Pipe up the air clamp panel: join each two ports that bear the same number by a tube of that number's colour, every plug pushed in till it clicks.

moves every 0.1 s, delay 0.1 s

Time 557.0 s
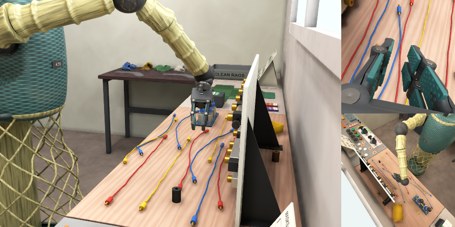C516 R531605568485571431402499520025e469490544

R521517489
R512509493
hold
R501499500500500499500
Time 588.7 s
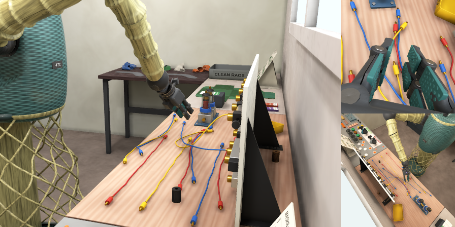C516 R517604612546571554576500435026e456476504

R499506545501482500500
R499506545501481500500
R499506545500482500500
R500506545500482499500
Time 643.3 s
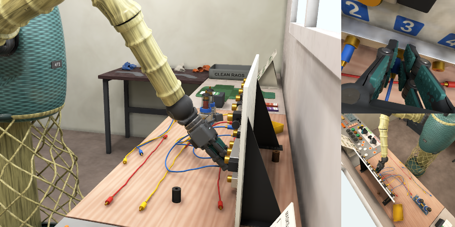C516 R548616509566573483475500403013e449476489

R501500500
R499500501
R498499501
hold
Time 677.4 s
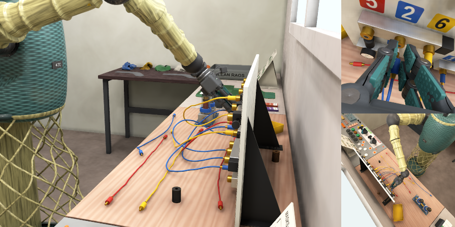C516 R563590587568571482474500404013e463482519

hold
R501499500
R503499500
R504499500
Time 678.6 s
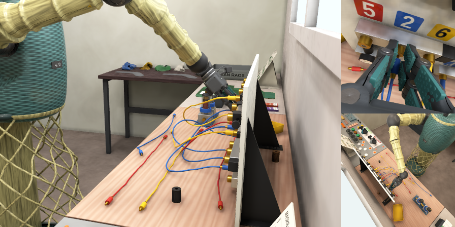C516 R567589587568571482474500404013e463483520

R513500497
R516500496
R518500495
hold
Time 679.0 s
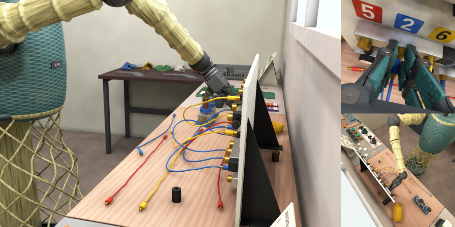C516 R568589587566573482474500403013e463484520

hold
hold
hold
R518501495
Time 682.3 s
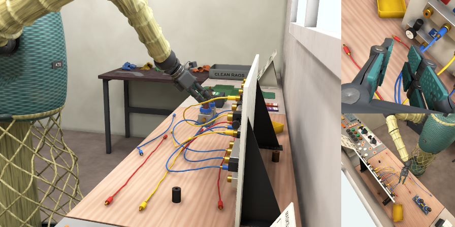C516 R534586601567571523533500406026e454473502

R474507513501482500500
R474507513500482500500
R474507513500482500500
R474506513500482500500e497501493
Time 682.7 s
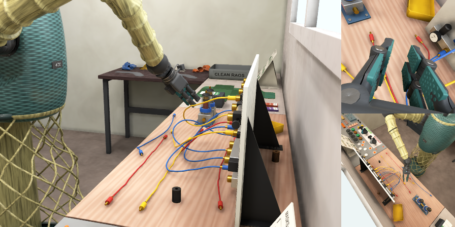C516 R522589607558570540557500418026e452474497

R474507513500482501500e498501495
R474507513500482501500e499499499
R474507513500482500500
R474507513500482500500
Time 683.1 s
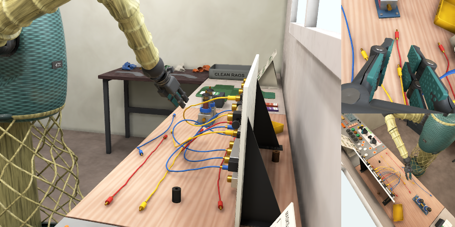C516 R511592612545571555577500437026e451474495

R474508513500481500500
R475508513500481500500
R476511514500482501500
R479514515500483501500
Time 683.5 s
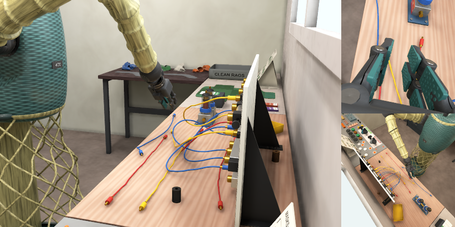C516 R499596618528571565592500461026e452474497

R486519514500482500500
R497523512500482500500
R508525509500482500500
R517524505500483500500
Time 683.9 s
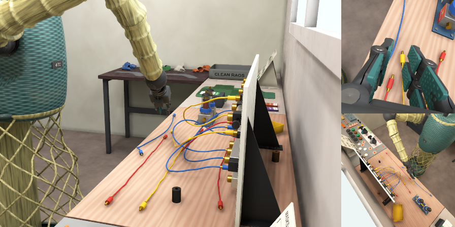C516 R495603623512571570599500484026e456478504

R520521502500487500500
R520517500500494500500e509511517
R514511500500498500500e506508511
R506504501e502503504
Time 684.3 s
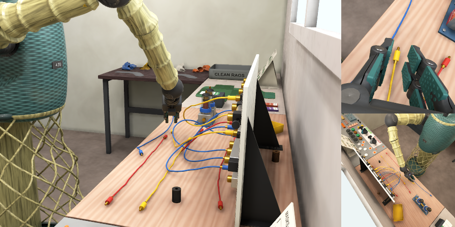C516 R504613625498570571600500503026e462484513

Re500501500
hold
hold
R500510512500500500496
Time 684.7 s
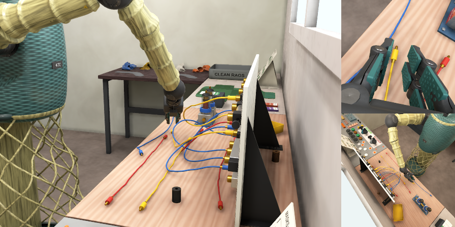C516 R504614625497570571600500503026e462486514

R499520523
R498527525
R499527519
R499523510
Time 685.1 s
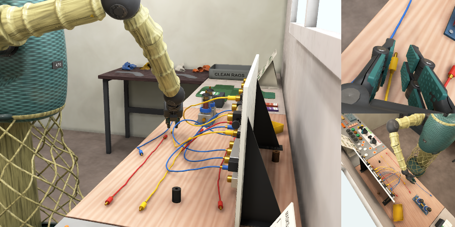C516 R504623633497571571600500504022e466493519

R500516503500501499500
R500508500
hold
hold
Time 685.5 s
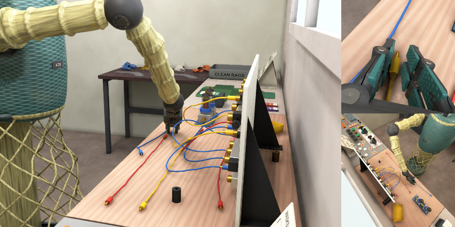C516 R504629635498571571600500503022e468500521

R500500501500500500478
hold
R499500500
R499500500
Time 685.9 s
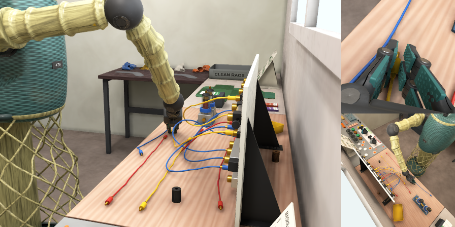C516 R504629635498571571600500503013e468500521

hold
hold
R499487498
R498474495500501500500
R494466483499504500500
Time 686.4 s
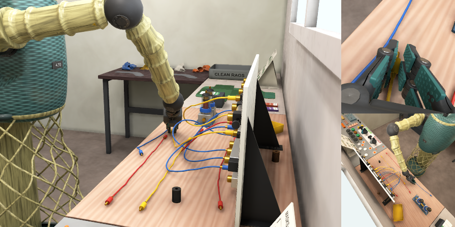C516 R504627635498570571600500503013e467499520

R489465472500508500500
R486469464500513500500
R485474459500517501500
R484478457501518501500
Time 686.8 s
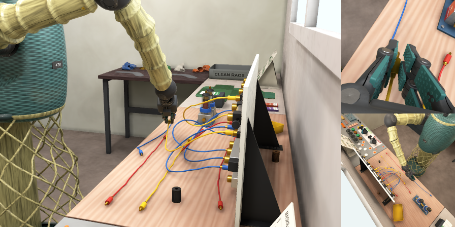C516 R499613624508571570599499490013e460485507

R483481457500518500500
R484482456500518500500e469496447
R484481456500519500500e466499446
R483482457500519500500
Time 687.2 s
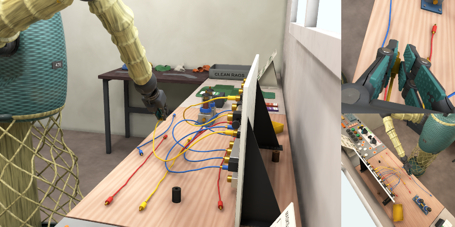C516 R492603604527571565593500462013e447481483

R484482457500518500500
R486481457500518500500
R490479458500518501500e462493465
R501475462500518501500
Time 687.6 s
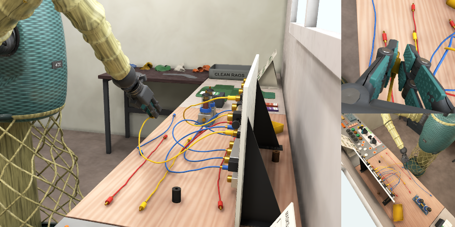C516 R485595585545570555578500438013e431481462

R514471468500519500500
R529470482499519500500
R539472496499519500500e509477520
R545476505499519500500e519482528
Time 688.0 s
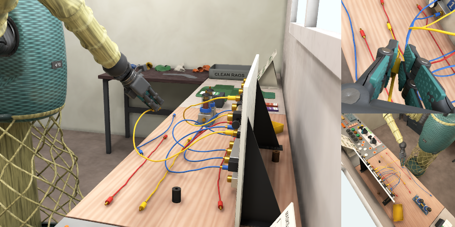C516 R488585571556570543560501420013e420473456

R547478509500519500500e523484531
R546478510500519500500e525484536
R546477511500519499500e524484538
R546478512500519499500e523485539
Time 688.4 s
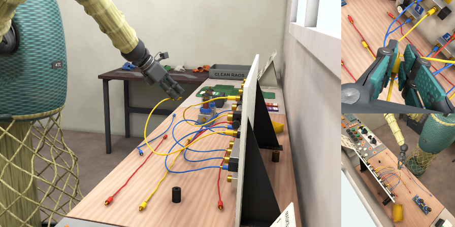C516 R510573573566571522532500405013e429465470

R546478512500519500500e523487541
R546478511499519499500e522489542
R546480510499518499500
R547482510500518499500
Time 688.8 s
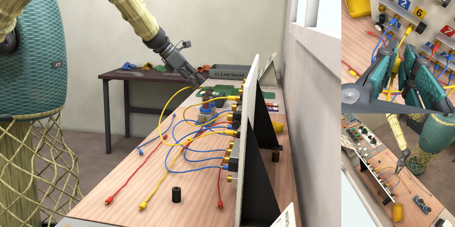C516 R530563577570571502503500400013e438459487

R547486508500518500500
R544500503500514500500e523512532
R540512498500509499500e521520521
R531512494e515518512
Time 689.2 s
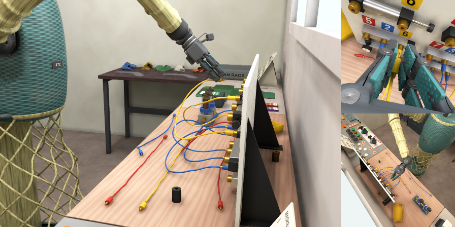C516 R550558580568572484478500403013e448460504

R522506495500501499500
R511501497
hold
hold
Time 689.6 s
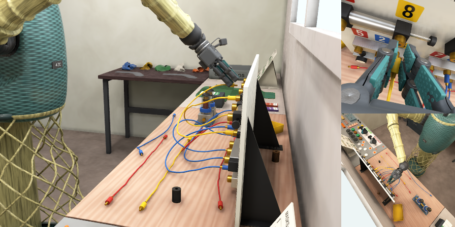C516 R560562578568571481474500404013e452465508

hold
R502500500
R504500500
R504500500
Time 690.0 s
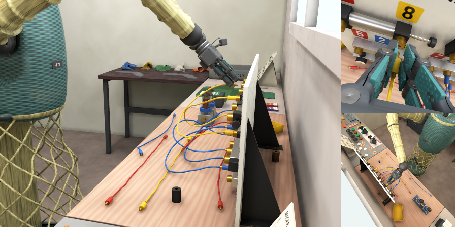C516 R560562578568571482474500403013e452465508

R504500500
R505499500
R506499499
R507500499
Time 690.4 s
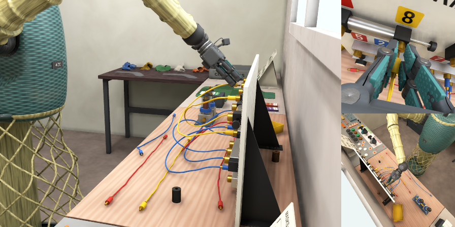C516 R563562578568571482474500403013e453466508

R507500498
R507500498
R510500497
R513500497
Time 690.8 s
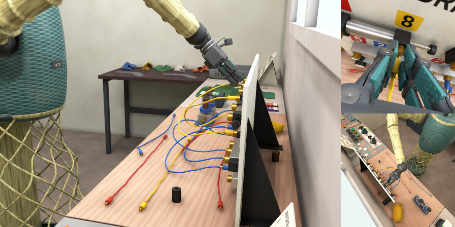C516 R564562577567572482474500403013e453467509

R514500496
R517500495
R519501495
hold
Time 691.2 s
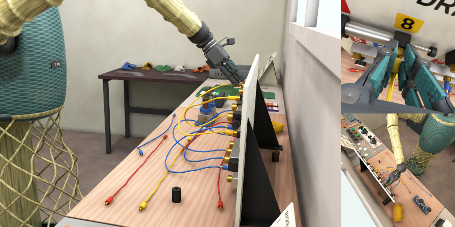C516 R566562577565574482474500403013e454468509

R518501495
hold
hold
R519501494
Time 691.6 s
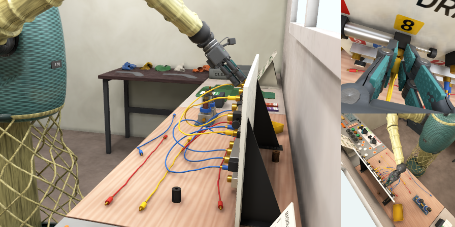C516 R566562577565574482474499403013e454468510

R520501494
R520501494
hold
hold
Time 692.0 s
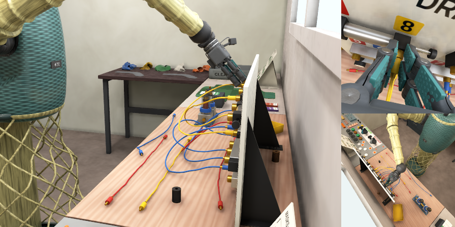C516 R567562577565574482474499403013e454468510

R512501496
R505501498
R501501499
R498500500
